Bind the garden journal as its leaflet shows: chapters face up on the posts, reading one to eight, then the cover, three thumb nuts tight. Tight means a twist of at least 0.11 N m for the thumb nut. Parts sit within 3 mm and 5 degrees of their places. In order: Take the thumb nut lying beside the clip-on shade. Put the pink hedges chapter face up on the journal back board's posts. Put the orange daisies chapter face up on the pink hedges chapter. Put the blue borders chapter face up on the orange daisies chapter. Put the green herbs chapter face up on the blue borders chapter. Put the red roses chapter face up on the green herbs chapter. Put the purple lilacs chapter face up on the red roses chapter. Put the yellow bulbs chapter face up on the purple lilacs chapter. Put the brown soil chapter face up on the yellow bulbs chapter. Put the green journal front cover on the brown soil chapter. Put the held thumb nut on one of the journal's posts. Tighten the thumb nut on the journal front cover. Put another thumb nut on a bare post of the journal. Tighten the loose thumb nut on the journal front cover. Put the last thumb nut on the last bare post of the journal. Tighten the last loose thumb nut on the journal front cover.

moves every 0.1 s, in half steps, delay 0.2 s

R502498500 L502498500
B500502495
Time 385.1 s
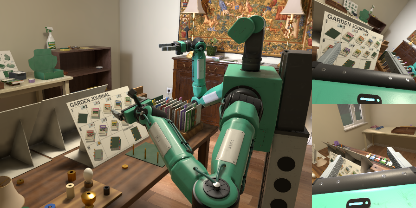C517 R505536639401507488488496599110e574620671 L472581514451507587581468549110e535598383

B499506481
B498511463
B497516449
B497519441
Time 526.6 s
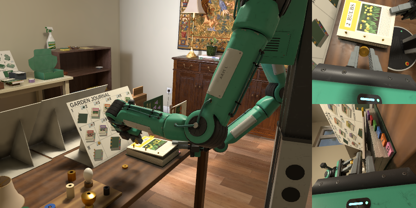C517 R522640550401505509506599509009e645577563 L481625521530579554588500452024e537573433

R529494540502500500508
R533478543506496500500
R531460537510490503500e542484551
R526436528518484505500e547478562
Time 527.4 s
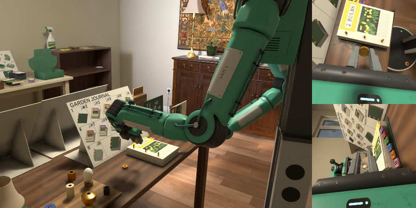C517 R530629562400503501503598520017e660571579 L481625521530579554588500452024e537573433

R522412528527476508500
R519424542527476508500
R514440555527476508500
R513452565529476508500
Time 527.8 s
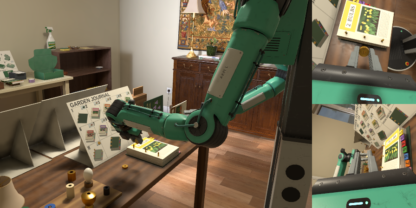C517 R536606567402500482492590543017e669562597 L481625521530579554588500452024e537573433

R511458571529476508500e480436629
R511460571527476508500e474428624
R511460571527476508500e473424612
R510460573529476508500e470416604
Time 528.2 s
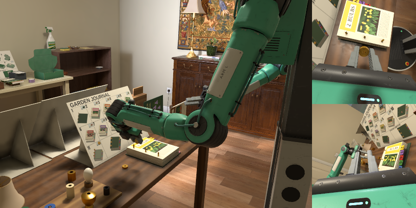C517 R538595581407502464479578559017e668549624 L481625521530579554588500452024e537573433

R513462571530478506500e469412592
R512470573530478506500e466412582
R514480573527476508500e460418571
R514494575527476508500
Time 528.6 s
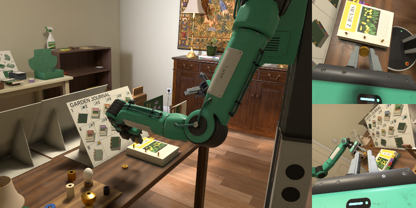C517 R540587597414507449464562569017e662531647 L481625521530579554588500452024e537573433

R514506577528478506500
R516512577528478506500
R516514577530476506500
R516514577530476506500
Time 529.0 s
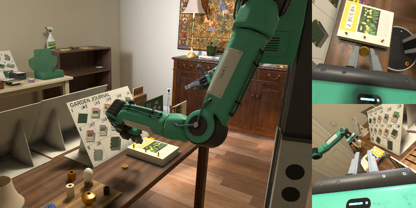C517 R543585614424515437448545573017e654515660 L481625521530579554588500452024e537573433

R516514577530476506500
R516514577527476508500
R516518577527478508500
R517536569528478506500
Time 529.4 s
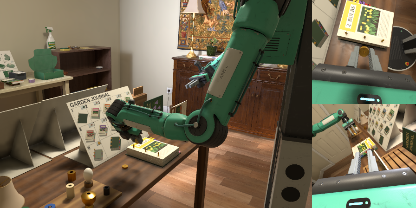C517 R546588630434525429435529571017e647507665 L481625521530579554588500452024e537573433

R513554559528478504500
R510572547524482506500
R509584539522484506500
R508570525516488503500
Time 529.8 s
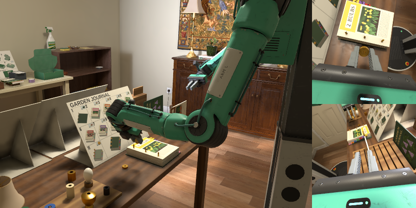C517 R550597648447539425421509561017e643512665 L481625521529579554588500452024e537573433

R505544514512492501500
R504520504
hold
hold
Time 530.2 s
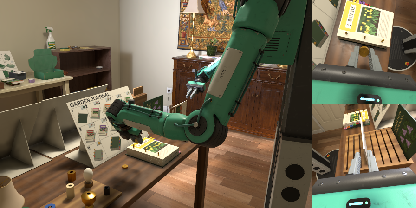C517 R551611654452545425416501554017e639525662 L481625521530579554588500452024e537573433

R500498498
hold
hold
R499500492
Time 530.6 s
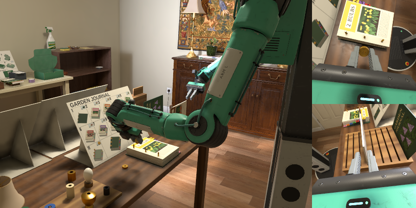C517 R552613655453547425415500553017e639525661 L481625521530579554588500452024e537573433

R495504486
R488510477
R482514471
R479518464e487520493
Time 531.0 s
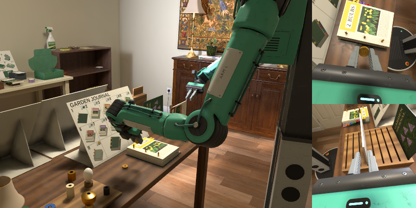C517 R551613654453547425415500553017e639526661 L481625521530579554588500452024e537573433

R481520462
R482516469
R488512475
R493506483
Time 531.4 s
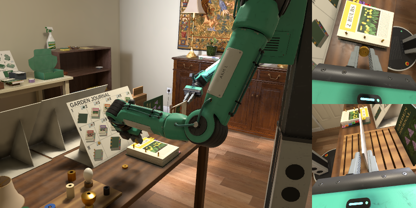C517 R546618647453547425415500553017e637530659 L481625521530579554588500452024e537573433

R497502490
hold
hold
R502498498500500500483
